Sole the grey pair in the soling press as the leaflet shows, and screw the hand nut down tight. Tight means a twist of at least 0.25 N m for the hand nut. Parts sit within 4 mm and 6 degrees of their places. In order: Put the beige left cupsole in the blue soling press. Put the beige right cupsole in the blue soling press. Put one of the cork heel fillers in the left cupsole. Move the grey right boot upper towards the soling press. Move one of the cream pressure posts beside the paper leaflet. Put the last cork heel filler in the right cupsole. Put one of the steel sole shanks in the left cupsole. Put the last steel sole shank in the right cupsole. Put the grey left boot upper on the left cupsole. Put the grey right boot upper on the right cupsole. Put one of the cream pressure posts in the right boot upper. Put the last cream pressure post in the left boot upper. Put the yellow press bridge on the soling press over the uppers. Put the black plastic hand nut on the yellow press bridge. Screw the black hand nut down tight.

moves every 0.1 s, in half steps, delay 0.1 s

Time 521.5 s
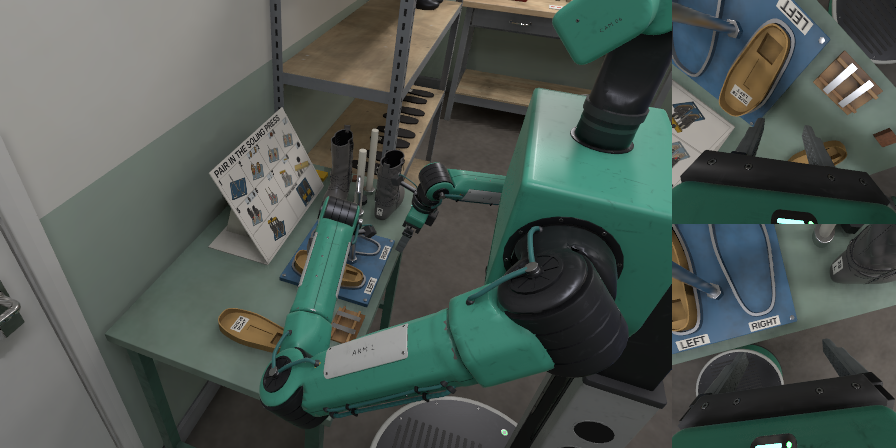C539 R557706494483596521543488590110e657672503 L499701448484597518519521404056e494663349

R448486404e387524530 L506500425507468482500
R442490406496498501500e379524519 L505506426506468481500
R435492411496500501500e373522511 L505510426506470481500
R430496417494500499500e366516506 L506514428506468481500
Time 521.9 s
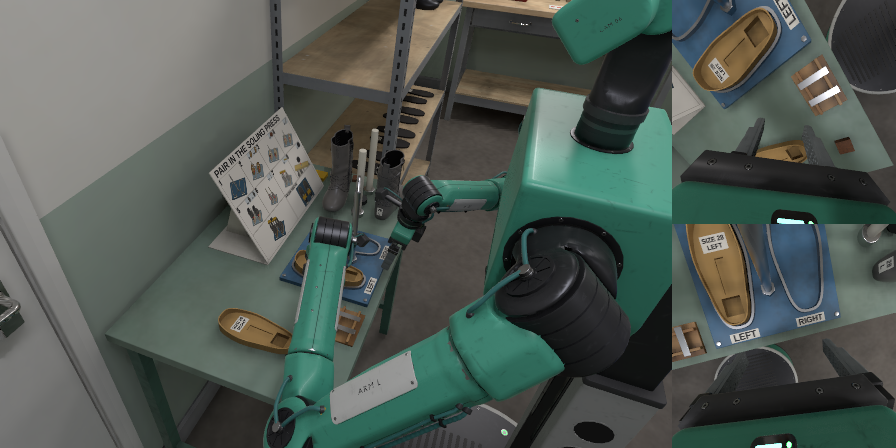C539 R545704474483597518542490590110e634677510 L499701432492597521544522413056e497668332

R425498421494498499500e366506501 L504516429506468481500
R419500426494498499500e366496498 L504522429503468480500
R415502431496498501500e370484498 L505524431503468480500
R413504438496498501500e373474498 L505528434503468480500
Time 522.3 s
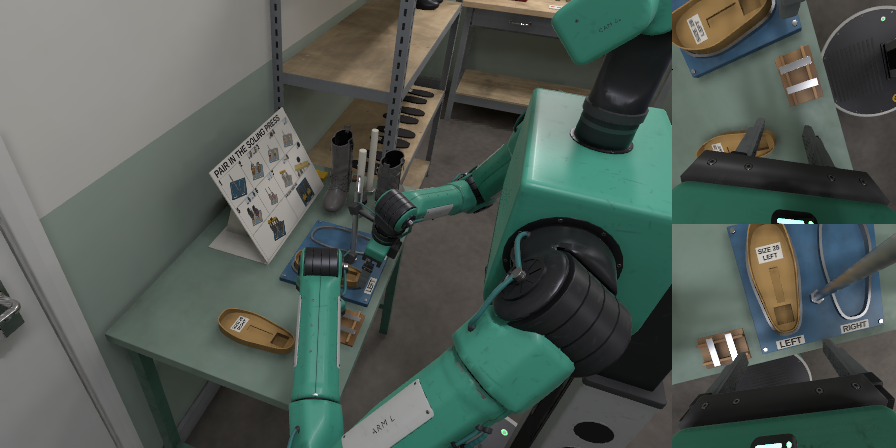C539 R528704458483597516541493591110e605678510 L500706416501597523567517427056e503672315

R411504442496498501500e376466496 L505530434501470482500
R406506445494500499500e380456493 L504534439500470480500
R405506447493500500500e384448492 L505536446501472482500
R405506451e390442488 L503536465499478486500
